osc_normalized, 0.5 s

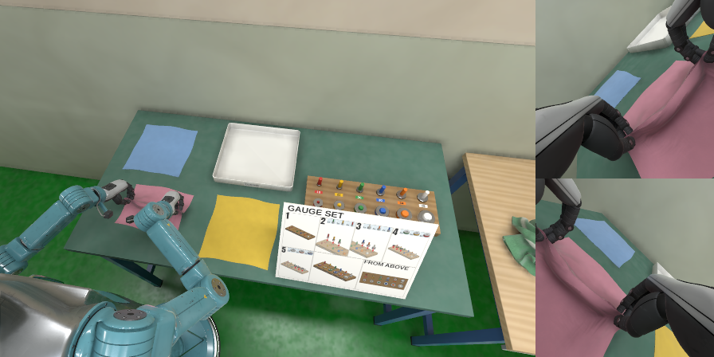R 466 -83 880, 2 0 -100, 100 -1 2, 1, tips 16 40 123, 21 56 124, 4 57 125. L 483 112 880, 3 -1 -100, -98 18 -3, 2, tips 16 -40 122, 21 -56 124, 4 -58 124. Base. Camera 81 -500 1834, 51 9 -86, 15 -99 -2

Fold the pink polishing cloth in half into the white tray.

[0.003, 0.002, 0.233, -0.006, -0.043, 0.001, 1.00, 0.000, 0.000, 0.000, 0.000, 0.000, 0.000, 0.000, 0.000, 0.000, 0.002, 0.002, 0.229, -0.009, -0.043, 0.001, 1.00, 0.000, 0.000, 0.000, 0.000, 0.000, 0.000, 0.000, 0.000, 0.000, 0.000, 0.000, 0.000]
